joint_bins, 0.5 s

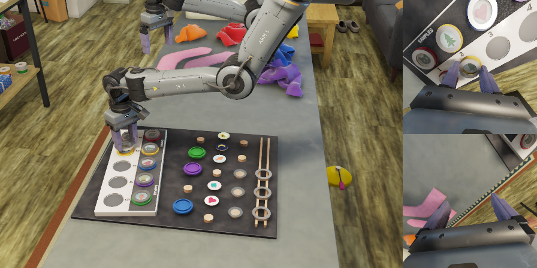R joints 15 4 -16 99 19 -114 32, 491 -188 238, 0 0 -100, 57 82 0, 94. L joints 19 -2 -10 63 -10 -83 -17, 525 152 58, -1 0 -100, 60 80 0, 47. Torso joints 712. Base. Camera 120 1257 859, 13 -82 -56, -99 -15 -1

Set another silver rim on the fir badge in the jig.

128 128 128 128 128 128 128 255 133 128 127 116 129 135 128 99 128 128 128 128
